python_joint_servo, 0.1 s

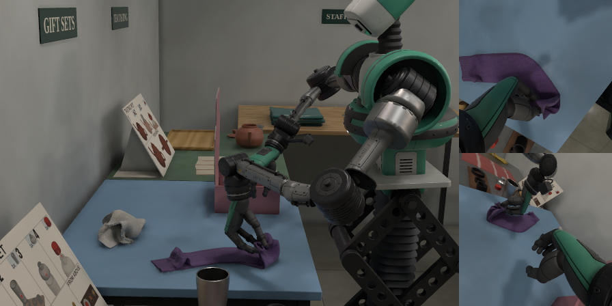R joints 57 74 -89 137 29 -35 40, 342 -107 117, 10 12 -99, 70 70 16, 37, tips 15 21 124, 21 73 125, 4 73 125, -12 74 122, -28 75 109. L joints 39 32 -57 99 51 -103 27, 343 125 47, -66 32 -68, -61 30 73, 0, tips 14 -36 126, 22 -51 126, 4 -52 126, -13 -47 122, -27 -49 109. Torso joints 315. Base. Camera 408 1597 644, 1 -97 -23, -100 -2 2
right.servo_j([0.992, 1.289, -1.547, 2.394, 0.512, -0.606, 0.705])
right.gripper.move(0.037)
right.move_thumb(0.015, 0.021, 0.124)
right.move_index(0.021, 0.073, 0.125)
right.move_middle(0.004, 0.073, 0.125)
right.move_ring(-0.012, 0.074, 0.122)
right.move_little(-0.028, 0.075, 0.109)
left.servo_j([0.689, 0.553, -0.996, 1.722, 0.894, -1.794, 0.464])
left.gripper.move(0.000)
left.move_thumb(0.014, -0.036, 0.126)
left.move_index(0.022, -0.051, 0.126)
left.move_middle(0.004, -0.052, 0.126)
left.move_ring(-0.013, -0.047, 0.122)
left.move_little(-0.027, -0.049, 0.109)
torso.move(0.315)
base.move(0.000, 0.000, 0.000)

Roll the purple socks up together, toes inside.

right.servo_j([0.992, 1.289, -1.547, 2.395, 0.512, -0.605, 0.705])
right.move_thumb(0.015, 0.020, 0.125)
right.move_little(-0.028, 0.076, 0.109)
left.servo_j([0.786, 0.391, -1.051, 1.415, 0.931, -1.885, 0.390])
left.move_thumb(0.016, -0.053, 0.120)
left.move_index(0.021, -0.044, 0.123)
left.move_middle(0.004, -0.049, 0.124)
left.move_ring(-0.013, -0.049, 0.122)
left.move_little(-0.028, -0.051, 0.109)
